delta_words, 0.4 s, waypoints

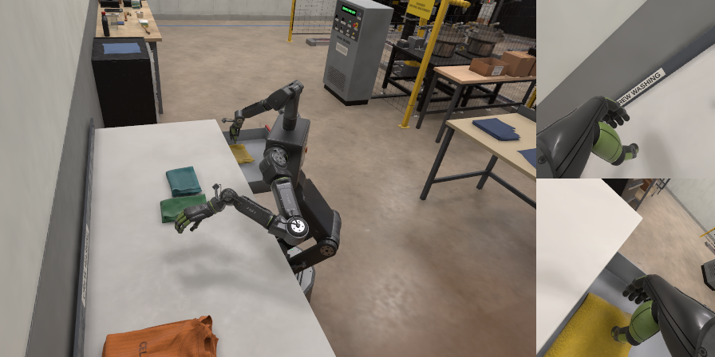R -139 1245 2188, 5 99 -16, -34 17 93, 58, tips 14 11 125, 21 84 126, 4 83 125, -13 84 122, -28 86 109. L -253 1040 1084, -40 91 -15, 84 42 33, 43, tips 15 -18 124, 21 -76 125, 4 -76 125, -12 -76 121, -28 -79 109. Base. Camera 2001, 5 58 81, 100 -8 0

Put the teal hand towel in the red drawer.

R right 19 up 140 near 59 tipaway 3 tipleft 1 open 2t501499500i500501500m500501500r500502500l500501500 L right 0 tipaway 0 open 1t500500500i500501500r500501500l501500500
